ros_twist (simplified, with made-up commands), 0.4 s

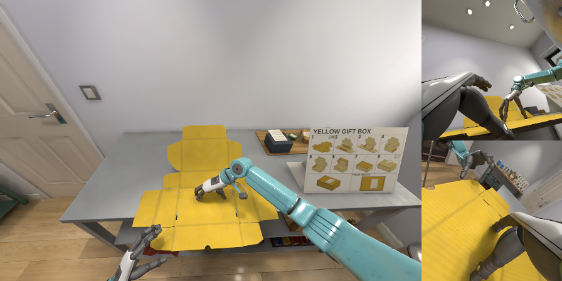R 448 -22 15, 3 3 -100, 5 100 3, 96, tips 15 -13 123, 21 106 124, 5 105 125. L 271 150 51, 53 -82 -21, -46 -7 -88, 96, tips 15 12 123, 21 -106 124, 4 -106 126. Base. Camera 126 -5 603, 77 -4 -63, -5 -100 0

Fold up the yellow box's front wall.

right_twist: {linear: {x: 0.000, y: 0.000, z: 0.000}, angular: {x: 0.00, y: 0.00, z: 0.00}}
right_gripper: {position: 0.096}
right_thumb: {thumb_x: 0.000, thumb_y: 0.000, thumb_z: 0.000}
right_index: {index_x: 0.000, index_y: 0.000, index_z: 0.000}
right_middle: {middle_x: 0.000, middle_y: 0.000, middle_z: 0.000}
left_twist: {linear: {x: -0.008, y: -0.044, z: -0.053}, angular: {x: -0.07, y: -0.22, z: 0.07}}
left_gripper: {position: 0.096}
left_thumb: {thumb_x: 0.000, thumb_y: 0.000, thumb_z: 0.000}
left_index: {index_x: 0.000, index_y: 0.000, index_z: 0.000}
left_middle: {middle_x: 0.000, middle_y: 0.000, middle_z: 0.000}
cmd_vel: {linear: {x: 0.000, y: 0.000}, angular: {z: 0.000}}
